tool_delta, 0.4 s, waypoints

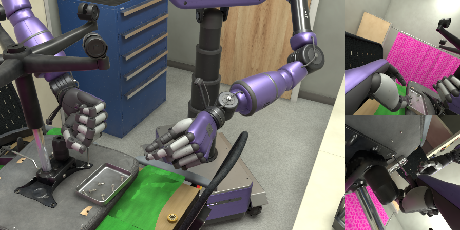R -294 682 966, -10 -18 -98, 94 32 -15, 0, tips 61 114 179, 36 74 112, 10 69 113, -17 66 102, -39 65 96. L -45 767 1021, -89 41 -19, -12 19 97, 24, tips 26 -47 218, 36 -117 220, 4 -76 130, -17 -70 115, -37 -68 104. Camera 1605, 1 52 86, 100 -2 0

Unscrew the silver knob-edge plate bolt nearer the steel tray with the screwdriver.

R504502503488483489500t499501499i500498498m499510494r500501500l501501499 L500500501500500500499t500499499i498500500m500500500r500500499l500499499
